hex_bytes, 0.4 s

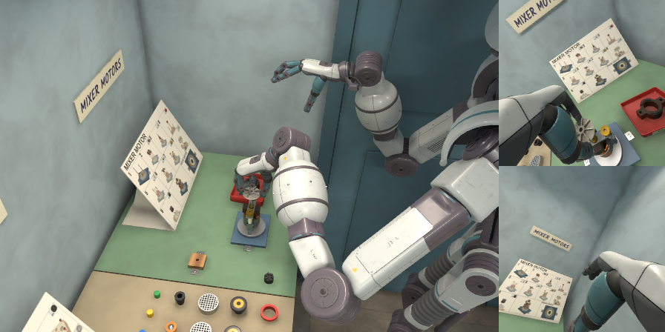R 150 734 1278, -57 81 11, -74 -57 36, 119, tips 21 -14 152, 30 130 154, 6 130 154. L 20 971 1058, 1 100 0, 99 -1 -15, 30, tips 22 -23 153, 22 -92 155, 9 -56 79. Base. Camera 1156, 1 63 77, 100 -1 0

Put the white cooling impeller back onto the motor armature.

8008008008008008000008008008008008008008008008008087F2837800800800DFC800800800800800800800800800800800800
